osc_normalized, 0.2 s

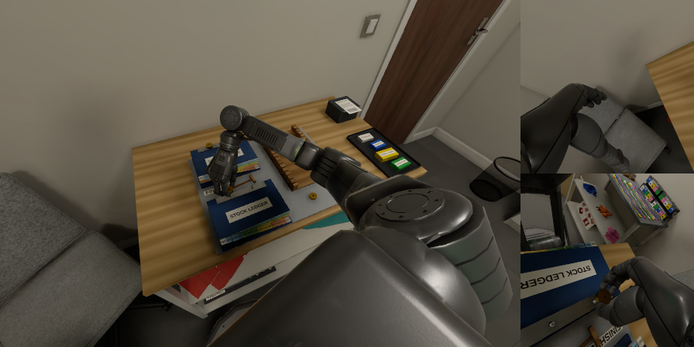R 428 -214 111, -2 0 -100, -43 90 0, 19, tips 15 30 124, 24 64 125, 6 64 125, -10 43 56, -22 42 51. L 525 173 441, 0 0 -100, -100 0 0, 96, tips 15 12 123, 21 -106 124, 4 -106 125, -13 -107 122, -28 -104 102. Base. Head -38 50. Camera 54 -48 663, 50 -40 -77, -62 -79 0

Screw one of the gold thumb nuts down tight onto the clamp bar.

[0.004, -0.002, -0.055, -0.001, 0.011, 0.000, 0.91, 0.000, 0.000, 0.000, 0.000, 0.000, 0.000, 0.000, 0.000, 0.000, 0.000, 0.000, 0.000, 0.000, 0.000, 0.000, 0.000, 0.000, 0.000, 0.000, 0.000, 0.000, -1.00, 0.000, 0.000, 0.000, 0.000, 0.000, 0.000, 0.000, 0.000, 0.000, 0.000, 0.000, 0.000, 0.000, 0.000, 0.000, 0.000, 0.000, 0.000, 0.000, 0.000]
